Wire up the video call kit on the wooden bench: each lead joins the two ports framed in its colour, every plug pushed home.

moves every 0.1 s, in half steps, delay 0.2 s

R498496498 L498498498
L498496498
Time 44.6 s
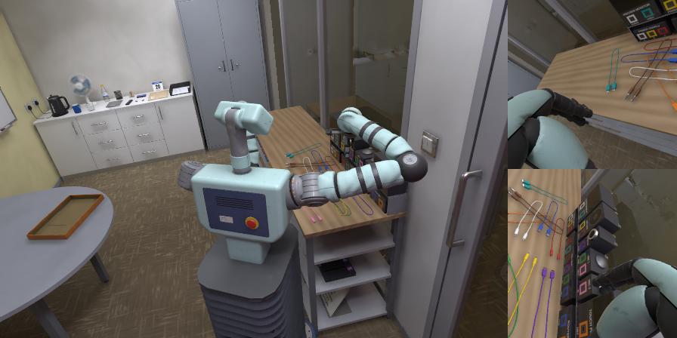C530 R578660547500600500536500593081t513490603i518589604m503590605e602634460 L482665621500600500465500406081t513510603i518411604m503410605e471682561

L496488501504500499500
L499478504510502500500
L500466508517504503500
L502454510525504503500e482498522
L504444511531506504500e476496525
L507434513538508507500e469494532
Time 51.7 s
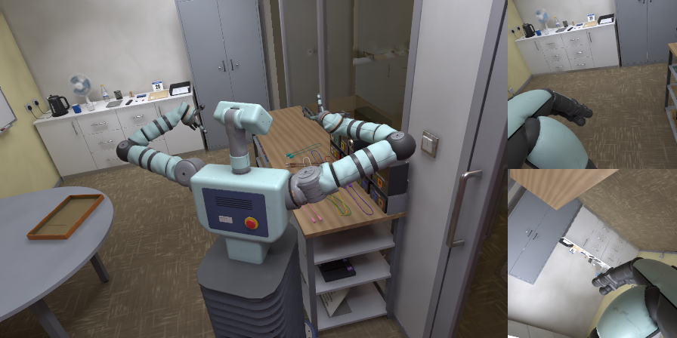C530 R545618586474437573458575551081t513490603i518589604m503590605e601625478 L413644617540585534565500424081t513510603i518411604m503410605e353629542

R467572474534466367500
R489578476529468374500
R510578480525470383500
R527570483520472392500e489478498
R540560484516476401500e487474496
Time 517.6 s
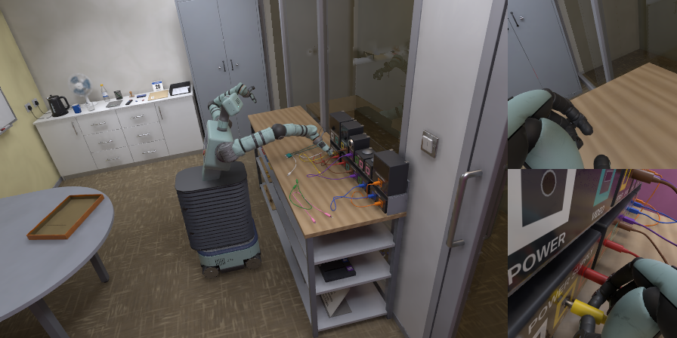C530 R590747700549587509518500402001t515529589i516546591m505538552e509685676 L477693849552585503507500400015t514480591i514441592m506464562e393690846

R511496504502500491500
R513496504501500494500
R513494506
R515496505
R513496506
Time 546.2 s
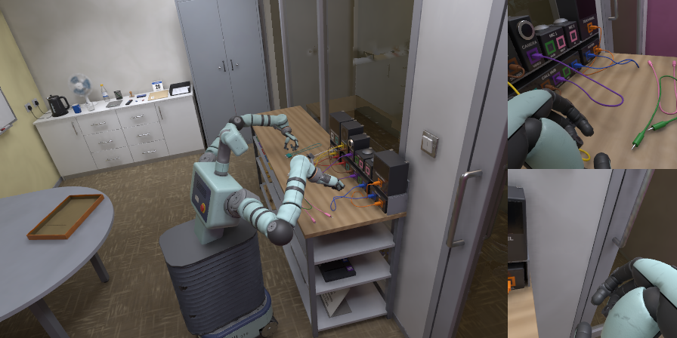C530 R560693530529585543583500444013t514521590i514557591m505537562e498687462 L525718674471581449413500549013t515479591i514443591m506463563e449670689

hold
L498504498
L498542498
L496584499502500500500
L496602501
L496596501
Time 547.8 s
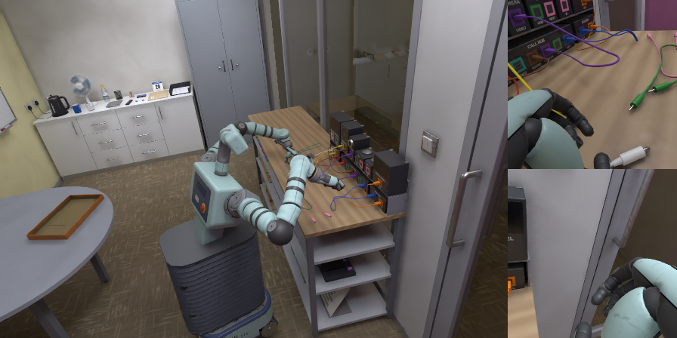C530 R560693530529585543583500444013t514521590i514557591m505537562e498687462 L524743673471582450413500550013t515479591i514443591m506463563e452680691

L485530474498502500500
L488526482
L494522491500502500500
L495518497
L496510499
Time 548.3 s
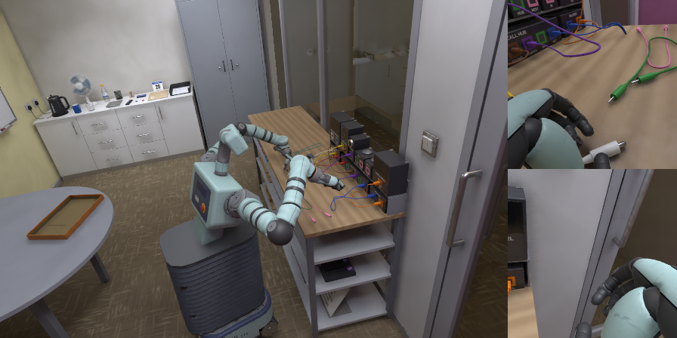C530 R560693530529585543583500444013t514521590i514557591m505537562e498687462 L521751667469581450415500552013t515479591i514443591m506463563e452681692

L498504498
hold
hold
hold
Lm499500500
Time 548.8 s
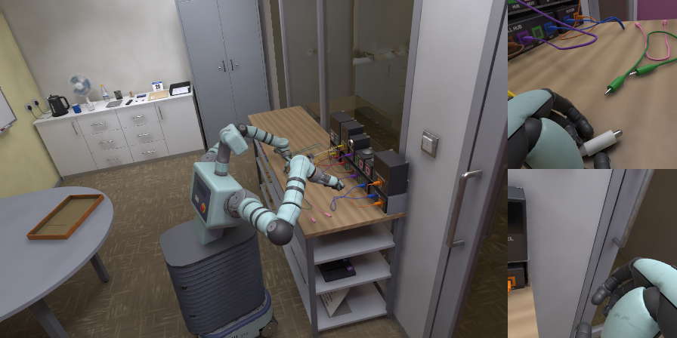C530 R559693530529585543583500444013t514521590i514557591m505537562e498687462 L521754666469581450415500552013t515479591i514443591m506463563e453683692

L496498501t500496500i501505500
hold
L496498501t500496500i501505500
L496498501500500498500t500497500i500505500
L496498501i500505500m501500500
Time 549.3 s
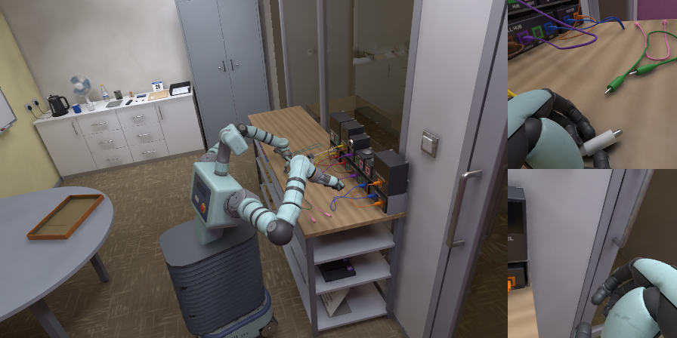C530 R560693530529585543583500444013t514521590i514557591m505537562e498687462 L520754666469581450415500552008t515476591i515447592m505463562e453683692

Lt499498500i500505500
Lt500497500i501505500
Lt500497498i501504498
Lt501488493i503511492m500500498
Lt502481488i504517486m500500497
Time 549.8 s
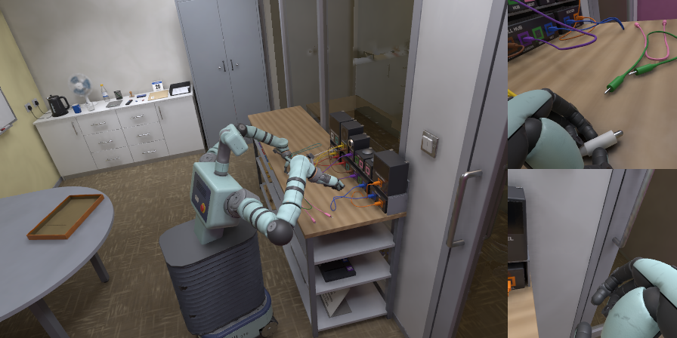C530 R559693530529585543583500444013t514521590i514557591m505537562e498687462 L520754666470581450415500552003t515473591i515452592m506463562e452683692

L496492499t501486492i503513491
L496484501t501485492i503515491m500500497
L501472504
L504460509t501489495i502512494m500500497
L504452511t501491496i501510495
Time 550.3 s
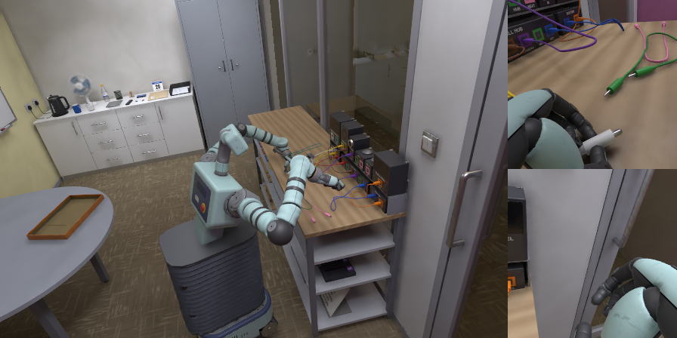C530 R560693530529585543583500444013t514521590i514557591m505537562e498687462 L520752667470581450415500552001t515471590i516453591m506463558e452682692

L505450513i502510494m500500497
L504460511
L501482504
Lt503490495i502510494m500499498
hold
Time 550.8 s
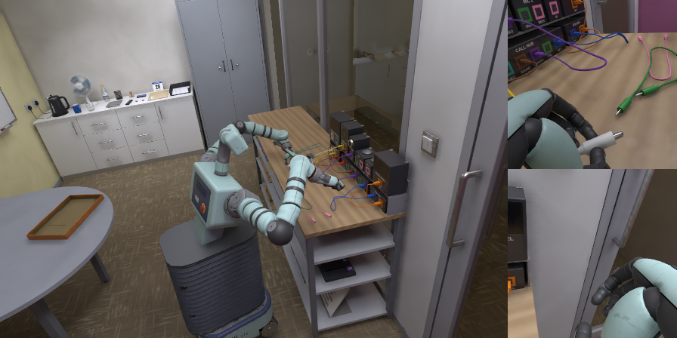C530 R559693530529585543583500444013t514521590i514557591m505537562e498687462 L522742670470581450415500552001t514472590i515453591m506463555e451678692

hold
hold
hold
L496496499
hold
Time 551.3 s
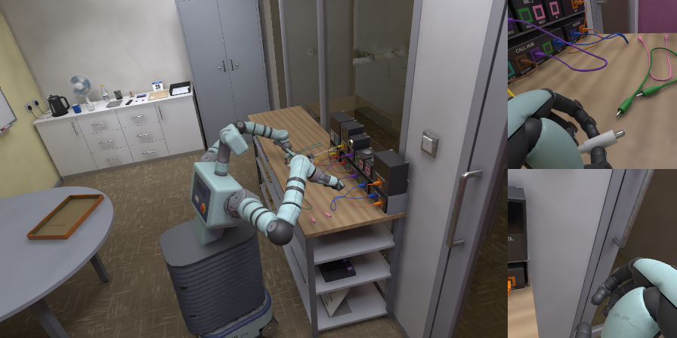C530 R560693530529585543583500444013t514521590i514557591m505537562e498687462 L522742670470581450415500552002t515472590i518453592m506462553e451678691

hold
hold
L503494506496484499500
L508488511489468498500
L508484513485458497500
L511482514485450495500
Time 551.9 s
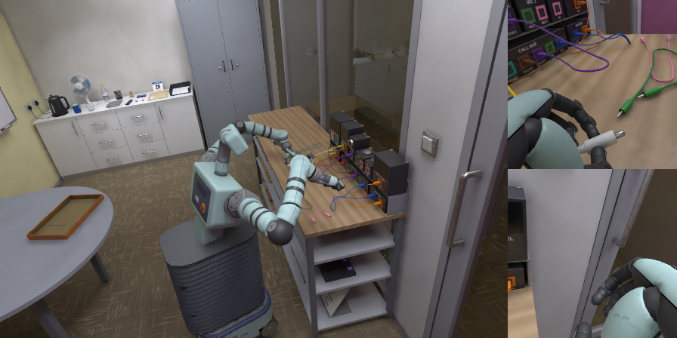C530 R560693530529585543583500444013t514521590i514557591m505537562e498687462 L522741670472581448412501548002t515472590i518453592m506462553e449678692

L513482516485446495500e462488513
L516482517483446495500
L517482517483446497500
L517480517486446499500
L516480517488446500500t503490495i500511493
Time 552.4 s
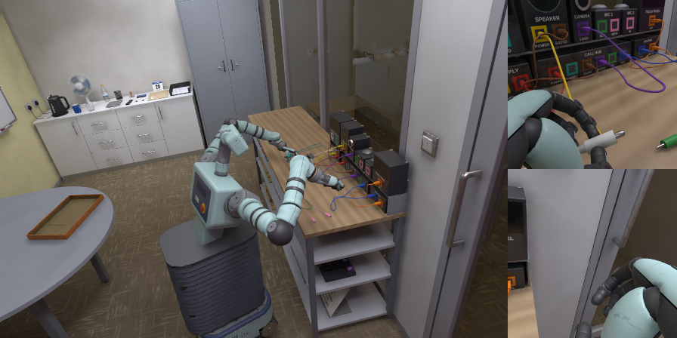C530 R559693530529585543583500444013t514521590i514557591m505537562e498688462 L528737673504572431400509503002t515472590i518453592m506462553e438675697

L517478517490444502500
L521478516493444503500
L522476520495444507500t502488495
L522474520500444512500t502486493i503512492e508482490
L524476518503444514500t502484492i504514490e520486488
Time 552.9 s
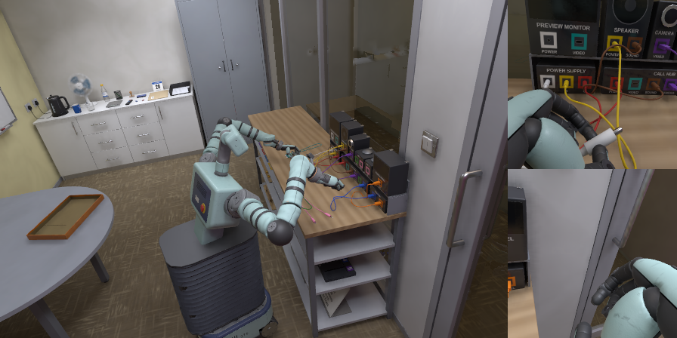C530 R559693530529585543583500444013t514521590i514557591m505537562e498687462 L535732679540565435413505451002t517472590i516454591m506462553e431673699

L521478516505444517500t502482490i504516488e533480480
L522476518507446517500t501480488i504518486e549470466
L524476518510446519500t501479487i505520484
L523476516512446518500
L521476514509444517500e568482449
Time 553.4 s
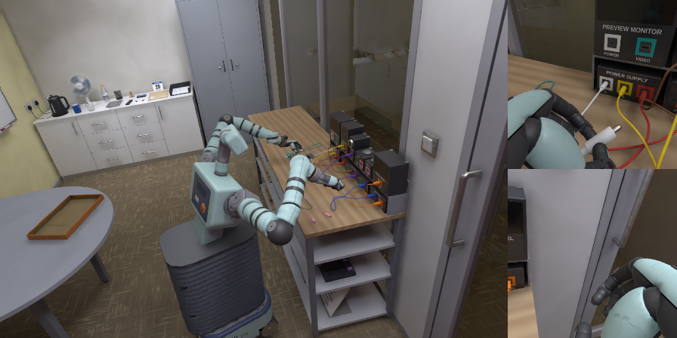C530 R559693530529585543583500444013t514521590i514557591m505537562e498687462 L542726685558573463449497414001t518471590i516454591m506462553e436667694

L521476514507444515500
L521480516504444511500
L519478515504446509500
L514482512503456507500
L509486506503468504500
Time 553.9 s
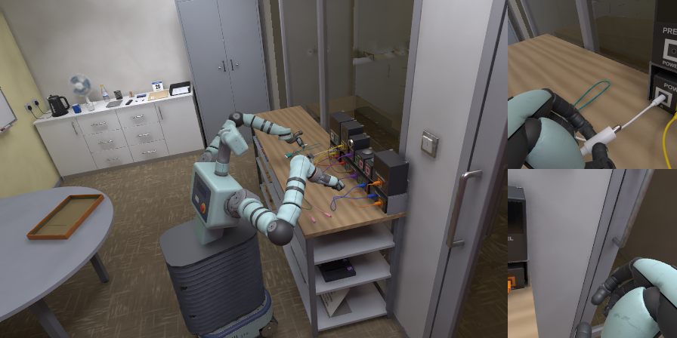C530 R560693530529585543583500444013t514521590i514557591m505537562e498687462 L547722690556582495494498400000t518471590i516453591m506462553e453660679

L505492503t501481489i505519485
L500496502500496500500t501485492i504516489m500500499
Lt500489495i503512492m500499498
Lt499492496i502510493m500500499
L498496500502500500500
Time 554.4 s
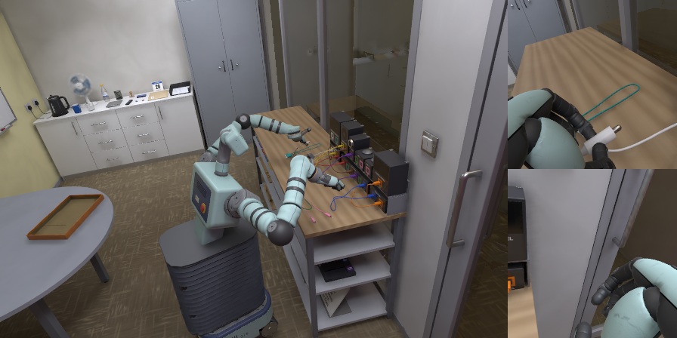C530 R560693530529585543583500444013t514521590i514557591m505537562e498687462 L550719693551585512524500403000t518471590i516453591m506462553e462661671

B508501500
B521501500
B534502500
B543503500
B548503500
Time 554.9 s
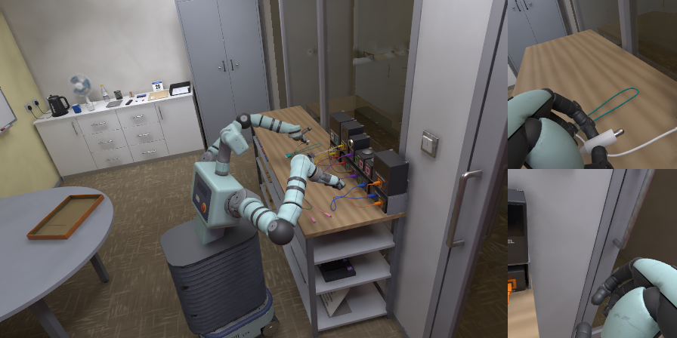C530 R562692531530585544583500444013t514521590i514557591m505537562e501687465 L553718694552585513524501403002t516472590i517454591m506462552e466661672

B547503501
B542503501
B533502500
B520501500
L491494498t502490496m500500501
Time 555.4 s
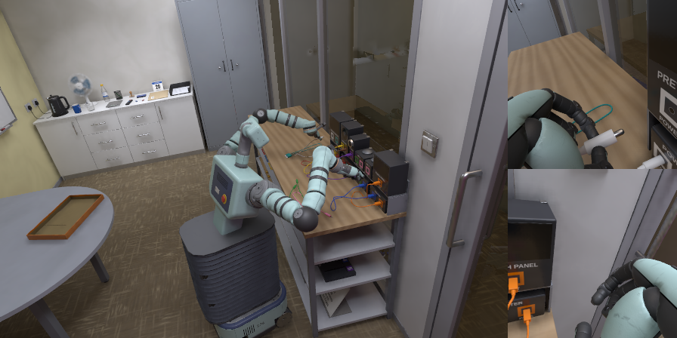C530 R585694545529585543583500444013t514521590i514557591m505537562e522687477 L576720708551585513524500403002t516472590i517454591m506462552e486661685

hold
hold
hold
hold
hold
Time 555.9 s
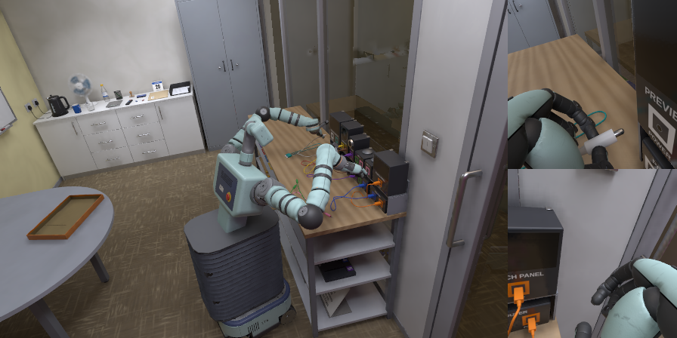C530 R587693547530585544583500444013t514521590i514557591m505537562e526687480 L578718710552585513524501403002t516472590i517454591m506462553e490660688

hold
hold
hold
hold
hold
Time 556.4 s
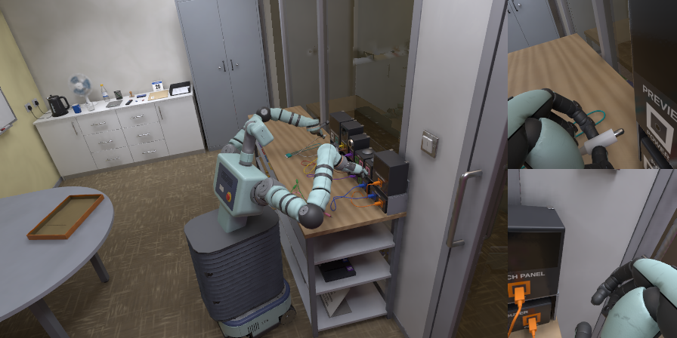C530 R589693548529585543583500444013t514521590i514557591m505537562e527687480 L579719710551585513524500403002t516472590i517454591m506462553e491661688

L508504500
L520508500
L523508502
L519506503t503488495i501511493
L511502502t503489495
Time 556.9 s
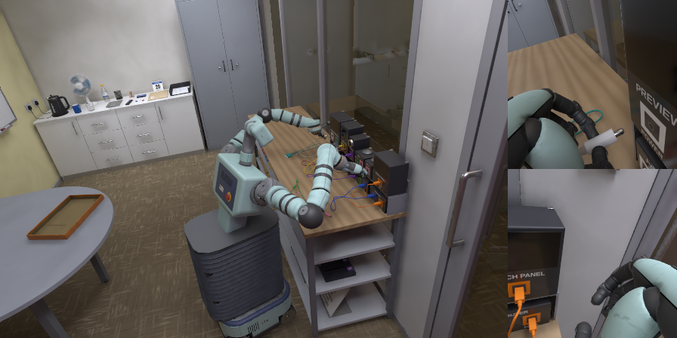C530 R588693548529585543583500444013t514521590i514557591m505537562e527687480 L582721710551585513524500403002t516472590i517454591m506462553e493663687

L500498502500502498500i501510494
L496496501t501490495i502509495
hold
hold
hold
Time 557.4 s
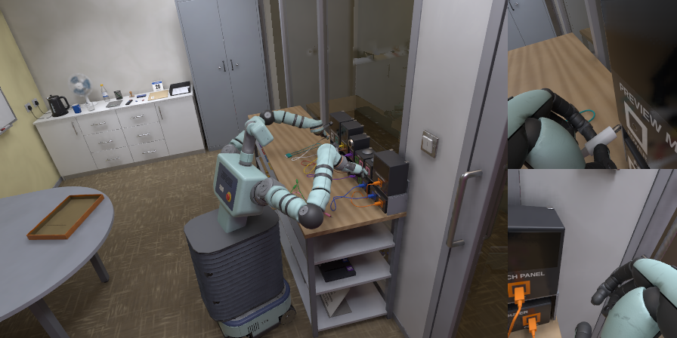C530 R588693548529585543583500444013t514521590i514557591m505537562e527687480 L585722711552585512523500403002t518472590i516454591m506462553e495665686

L504494499499512504500
L510492498500522508500
L508494500499516506500
L507496503
L506496501
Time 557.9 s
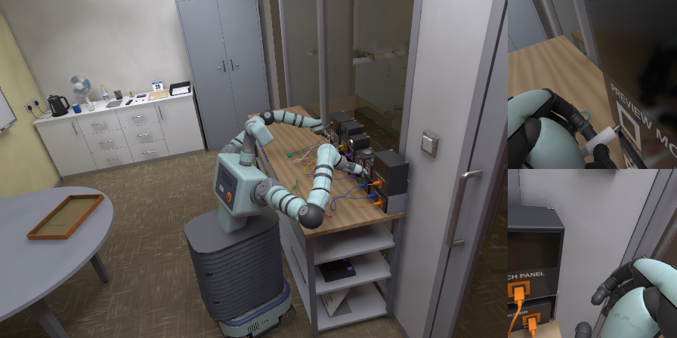C530 R588693548529585543583500444013t514521590i514557591m505537562e527687480 L586722710549587508515500401002t518472590i516454591m506462553e495666687

L504496501
Lt500488495i502510494
Lt500486493i503512492
Lt501484492i503515490
L500498500t502482490i504516488
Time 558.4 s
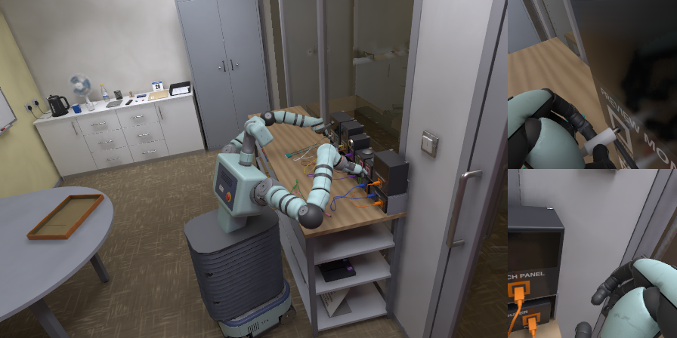C530 R588693548529585543583500444013t514521590i514557591m505537562e527687480 L588721710549587506513500401002t517472590i516454591m506462553e496667687

Lt502480488i504518486
Lt502478486i505520484
Lt502479487
L500498500500500498500
L502496500501500494500
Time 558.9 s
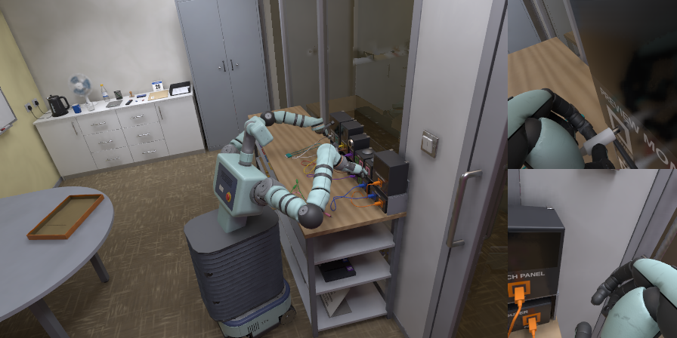C530 R588693548529585543583500444013t514521590i514557591m505537562e527687480 L588721711549587506513500401001t517471590i516454591m506462553e496667686

L506494499502500491500
L508494499502498489500
L512494498500498490500
L514494497501500494500
L516494497
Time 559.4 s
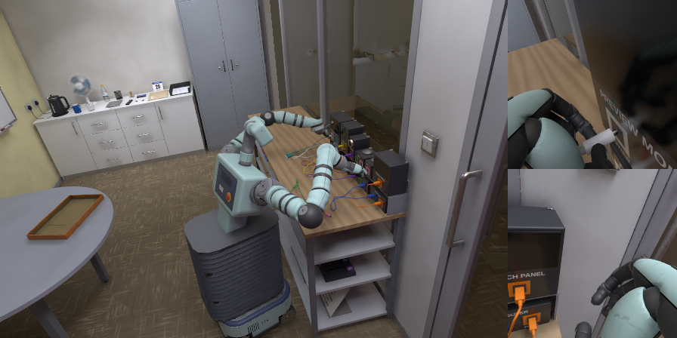C530 R588693548529585543583500444013t514521590i514557591m505537562e527687480 L589721711554584508514500401001t516471590i516453591m506462553e496667687

L520496496
L520498496
hold
hold
hold
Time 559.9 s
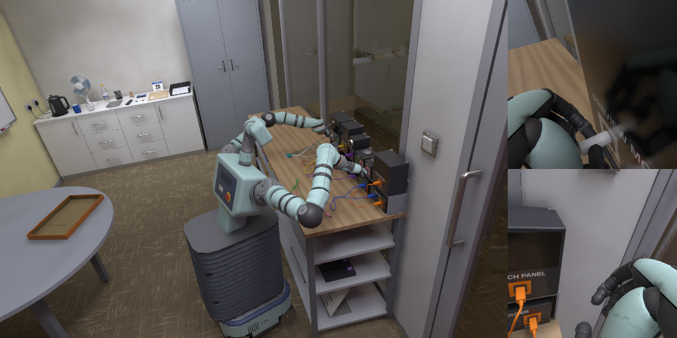C530 R588693548529585543583500444013t514521590i514557591m505537562e527687480 L591721711556583508515500401000t514470589i515452592m506462553e497669686

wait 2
L507496497t503487493i504515490
L506496497t501497498i501504498
L502496498t500501500i500500501
L494492499t500502500i500499500
L483478497t500502500
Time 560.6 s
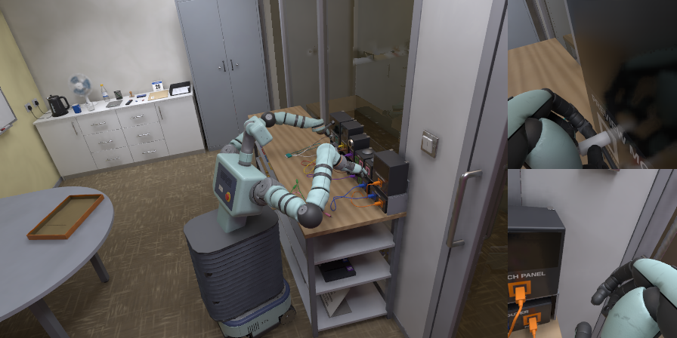C530 R588693548529585543583500444013t514521590i514557591m505537562e527687480 L591721711556582508514500401001t513470588i515451592m506462553e497669686

L473460495t500503500i500499499
L454452494500504498500t500507502i499493499m500501502
L439458499497512496500t500512502i499488499m500500505
L431482513494530491500t498516502i498484499m500500505
L430508526491546485500t500518507i499483504m500500505
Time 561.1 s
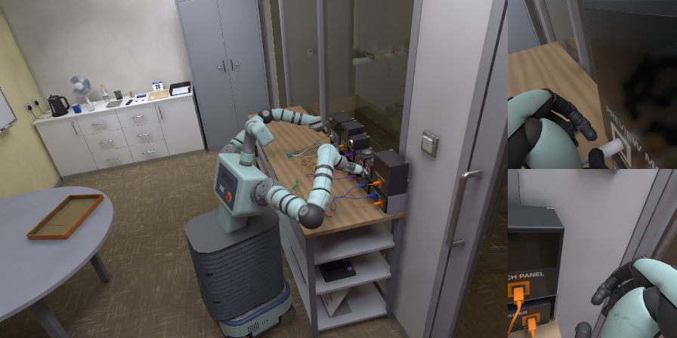C530 R589693547529585543583500444013t514521590i514557591m505537562e527687480 L586714710557582507513500401007t513475589i515448592m506462553e491662689

L426520528489554484500t500516511i499483511m499501504
L424522529486554480500t502515512i499486513m499501504
L422522527485552474500t502509508i500492508
L418522528486548470500t500503503
L416522528488542468500t499500500
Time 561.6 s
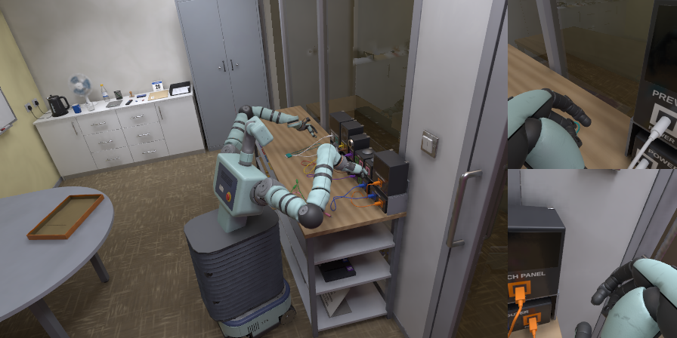C530 R588693548529585543583500444013t514521590i514557591m505537562e527687480 L568715714564573476472493404045t513499602i512420603m505463561e461664711

L415526526490540469500
L428522526494534471500e448494496
L440514526499526474500e470486491
L445514519503522481500e471508499
L446518514503524485500e472524505
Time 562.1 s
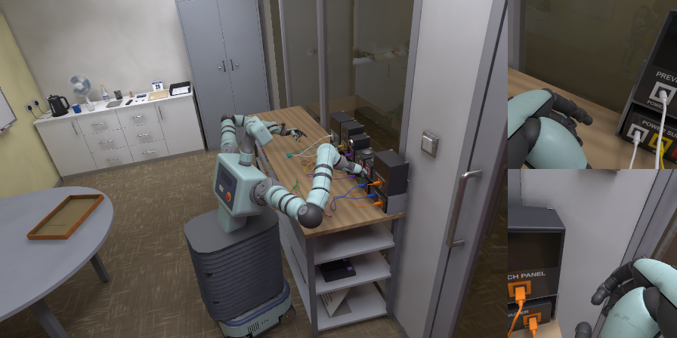C530 R588693548529585543583500444013t514521590i514557591m505537562e527687480 L546721721566550445436499423049t513503604i513418605m505463562e434674719

L448514518503522485500e479526506
L456510514502518487500e487520505
L475504507500510492500
hold
hold
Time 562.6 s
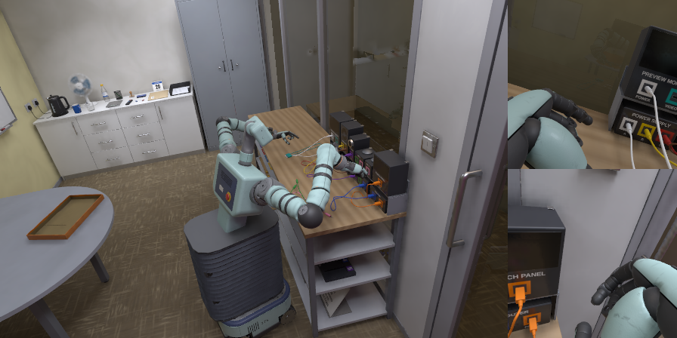C530 R588693548529585543583500444013t514521590i514557591m505537562e527687480 L533725725561542433423512437050t513503604i513418605m505463562e425679720

hold
hold
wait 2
B501500498
B501501496
B502501494
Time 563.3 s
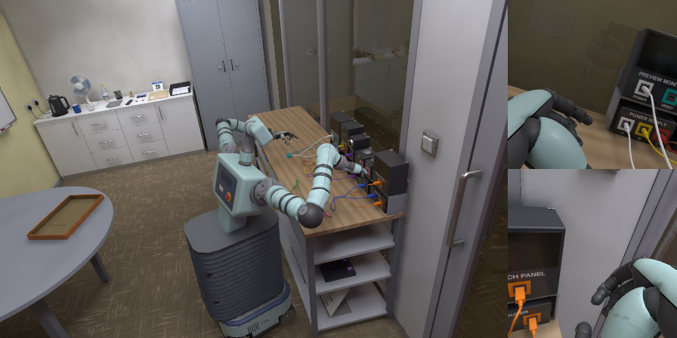C530 R588693548529585543583500444013t514521590i514557591m505537562e527687480 L532725726561541432422513438050t513503604i513418605m505463562e425680720

B502501493
B502501491
B503502489
B504502488
B504502487
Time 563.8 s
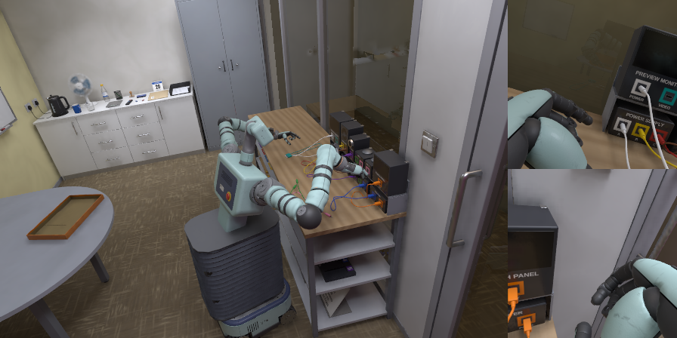C530 R588693545530585542582500442013t514521590i514557591m505537562e525687479 L536726724559541431421513440050t513503604i513418605m505463562e429680721

B504503486
B504503484
B504502484
B505502484
B505503483
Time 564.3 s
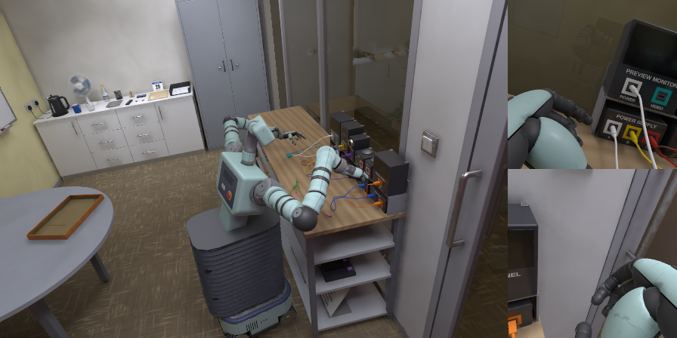C530 R587693539533585541578500438013t514521590i514557591m505537562e520687476 L545725721555541428418513445050t513503604i513418605m505463562e438680723

B505503483
B505503483
B505503483
B504503484
B504502485
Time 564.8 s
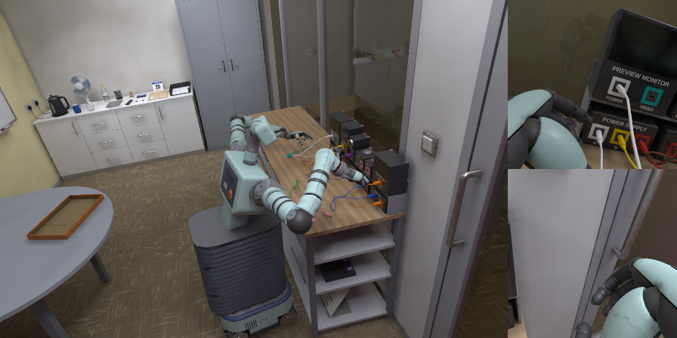C530 R586693532535585539574500433013t514521590i514557591m505537562e515687474 L555725716551541424414513450050t513503604i513418605m505463562e449680725

B504502486
B504502487
B503502488
B503502489
B503502491
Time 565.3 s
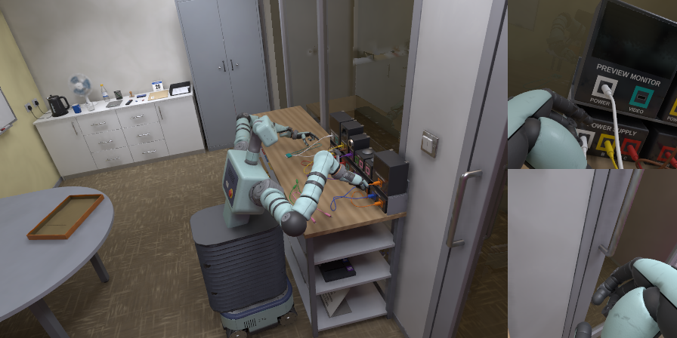C530 R584693526537585537570500429013t514521590i514557591m505537562e510687472 L564725711546541421412513455050t513503604i513418605m505463562e458680727

B502501493
B501501494
B501501496
hold
B500500499
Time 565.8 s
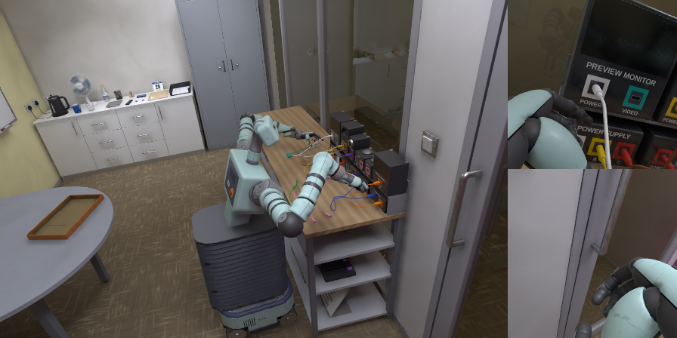C530 R583693522538585535568500426013t514521590i514557591m505537562e507687471 L569726708543541420410513458050t513503604i513418605m505463562e464680727

hold
B501500497
B502501495
B502501494
B502501494
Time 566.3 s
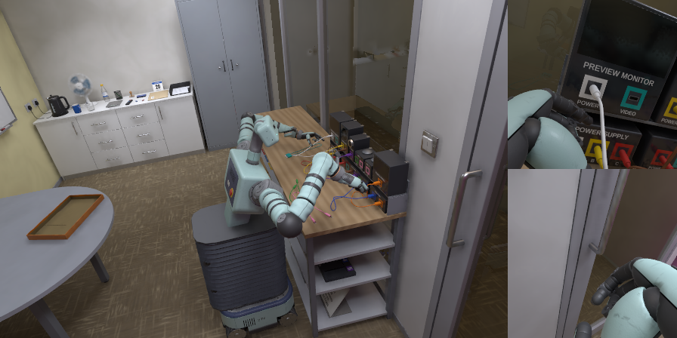C530 R582693522539585535567500426013t514521590i514557591m505537562e507687470 L570725708543541420410513459050t513503604i513418605m505463562e465680727

B502501493
B502501492
B502501492
B502502492
B502502493
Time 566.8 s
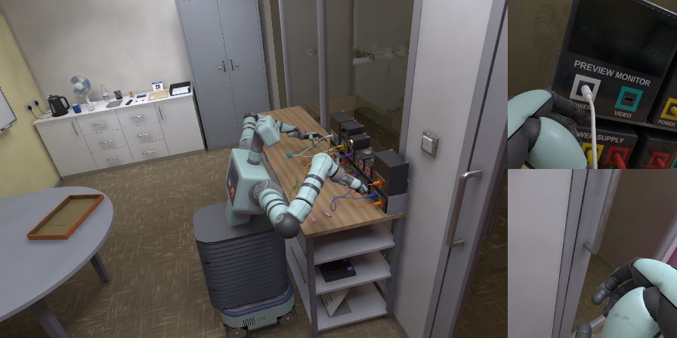C530 R582693519540585534565500424013t514521590i514557591m505537562e504687470 L574725705541541419409513461050t513503604i513418605m505463562e470680728

B502501493
B502501493
B502501494
B501500496
B501500498
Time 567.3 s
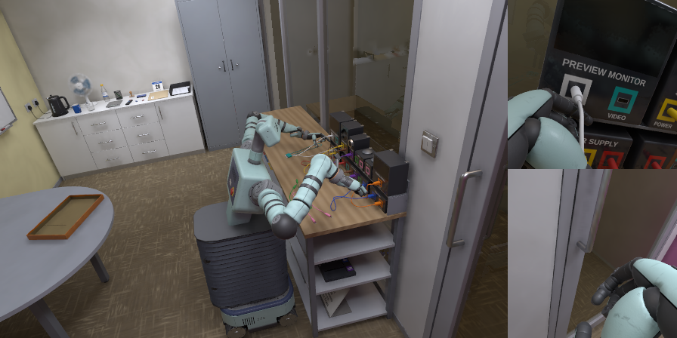C530 R581693516541585533563500422013t514521590i514557591m505537562e502687469 L578725702538541417408513464050t513503604i513418605m505463562e474680728

hold
hold
L498496498500500500500
hold
L487500507506508497500
L468506522513520492500e494508503
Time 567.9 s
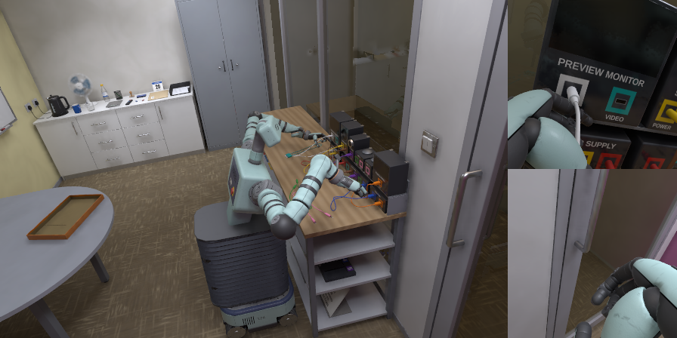C530 R580693515541585532562500422013t514521590i514557591m505537562e501687469 L580725702538541417408513464049t513503604i512419606m505463562e476680728

L447512534518532486500e489518506
L435516543521540484500e495520507
L436518547524544485500e505514503
L439516544525546491500e517510503
L444516537528546497500
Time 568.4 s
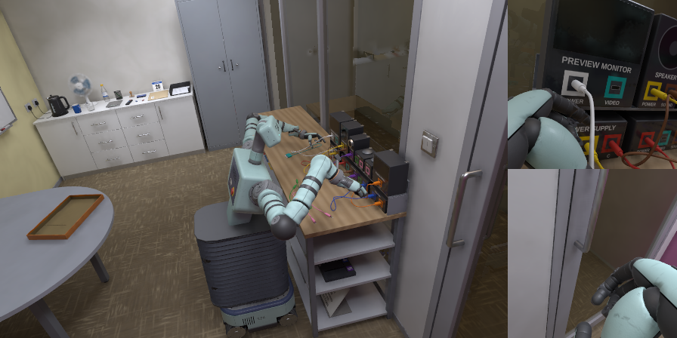C530 R580693515541585533562500422013t514521590i514557591m505537562e501687469 L569729709524548416404525487049t513503604i513419606m505463562e473683729

L447514534528544499500
L451512534527544501500
L451512534527548501500
L451514534525550503500
L451514534524552508500
